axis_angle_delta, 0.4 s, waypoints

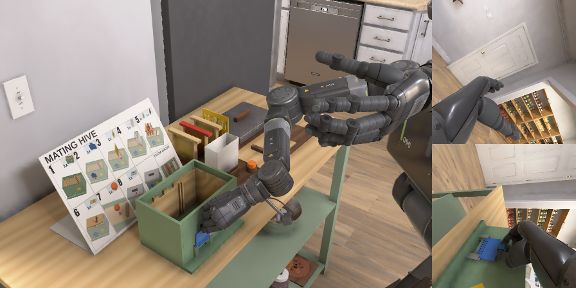R 577 -27 103, 55 -46 -70, 68 73 6, 2, tips 16 36 124, 16 60 125, 7 45 63, -10 43 56, -22 42 50. L 468 351 668, 93 -32 16, -34 -92 16, 96, tips 15 12 123, 21 -106 124, 4 -106 125, -13 -107 122, -28 -104 102. Camera 655 825 889, -10 -84 -53, -99 12 0

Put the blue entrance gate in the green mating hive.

right position: 0.2 0.1 -1.0; rotation: 0.15 0.99 -0.02 2.8; gripper: 0.0; thumb: 0.1 1.1 -0.3; index: 0.2 -1.2 -0.4; middle: 0.0 0.0 0.0; ring: 0.0 0.0 0.0; little: 0.0 0.0 0.0
left position: 0.0 0.0 0.0
